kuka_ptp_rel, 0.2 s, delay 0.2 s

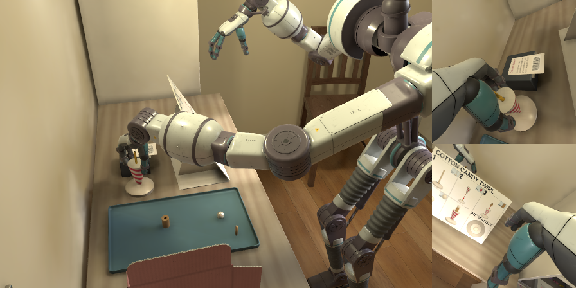R joints -9 49 59 132 70 -93 5, 389 -568 1105, 0 0 -100, 100 0 0, 119, tips 21 -14 152, 30 130 154, 6 130 155. L joints 86 4 -74 53 74 -52 -17, 859 -199 894, 0 0 -100, -50 87 0, 66, tips 21 -15 154, 34 -101 155, 9 -101 155. Torso joints 511. Base. Camera 915 956 1759, -24 -79 -57, -96 29 0

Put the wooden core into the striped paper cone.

R: PTP_REL {A1 -0.02, A2 0.04, A3 -0.18, A4 -0.09, A5 -0.09, A6 0.08, A7 0.00}
L: PTP_REL {A1 2.48, A2 0.90, A3 0.32, A4 2.27, A5 0.88, A6 -2.47, A7 1.90}
L: GRIP(63.7)
L: SET_thumb({thumb_x -0.1, thumb_y -1.0, thumb_z -0.1})
L: SET_index({index_x 0.1, index_y 1.9, index_z 0.0})
L: SET_middle({middle_x 0.1, middle_y 2.5, middle_z 0.8})
